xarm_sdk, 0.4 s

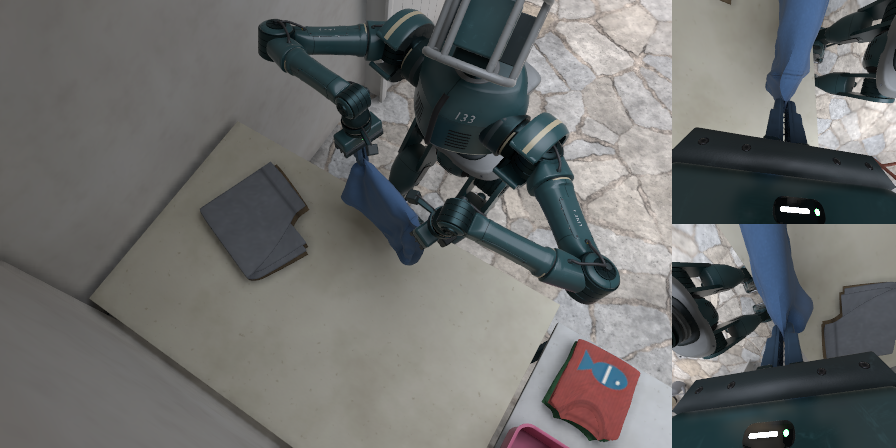R 316 -73 326, 1 16 -99, 100 -9 0, 5. L 342 171 324, -2 -27 -96, -99 10 0, 4. Base. Camera 771 406 1498, -23 -31 -92, -75 66 -4
right.set_servo_cartesian([316.1, -72.7, 326.1, -179.9, -9.5, 84.8])
right.set_gripper_position(35)
left.set_servo_cartesian([341.6, 171.5, 324.4, -179.7, -15.9, -96.0])
left.set_gripper_position(33)
base.move(0.0, 0.0, 0.0)

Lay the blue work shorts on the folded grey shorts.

right.set_servo_cartesian([316.0, -72.2, 326.6, -179.9, -9.4, 84.7])
right.set_gripper_position(0)
left.set_servo_cartesian([341.5, 172.5, 324.6, -179.7, -15.9, -96.0])
left.set_gripper_position(0)
base.move(5.1, -21.0, 0.0)
